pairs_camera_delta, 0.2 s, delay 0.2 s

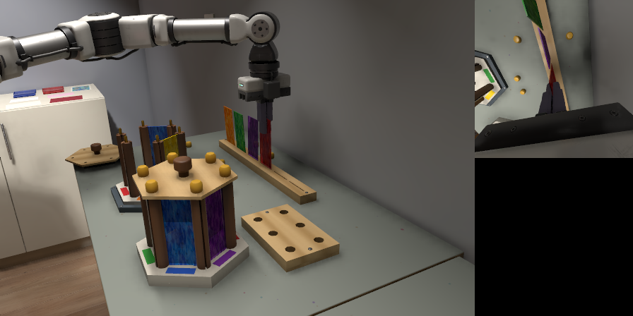R 65 -71 944, 4 93 35, 91 -18 38, 1. Base. Camera 388, -5 -93 -35

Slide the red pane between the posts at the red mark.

position x=-34 y=-57 z=-46 rotation rx=+1.2 ry=-0.6 rz=+0.1 grip=-1 | base forward=+0 left=+0 turn_left=+0.0
